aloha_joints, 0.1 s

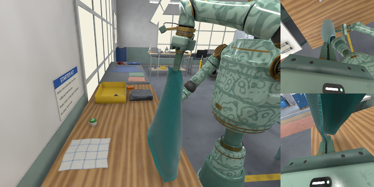R joints 31 18 -64 67 133 -39 -88, 425 56 974, 16 94 -31, 99 -16 0, 3. L joints 119 34 -95 90 149 -114 56, 470 156 1399, 10 -9 -99, -62 -79 1, 4. Torso joints 534. Base. Camera 665 749 1518, -8 -93 -36, -100 8 2
[2.072, 0.601, -1.653, 1.567, 2.595, -1.995, 0.981, 0.03, 0.549, 0.310, -1.112, 1.166, 2.330, -0.681, -1.542, 0.03, 0.534, 0.000, 0.000, 0.000]

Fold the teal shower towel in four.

[2.089, 0.597, -1.686, 1.568, 2.601, -1.991, 1.050, 0.02, 0.568, 0.359, -1.141, 1.217, 2.302, -0.666, -1.485, 0.00, 0.534, 0.000, 0.000, 0.000]
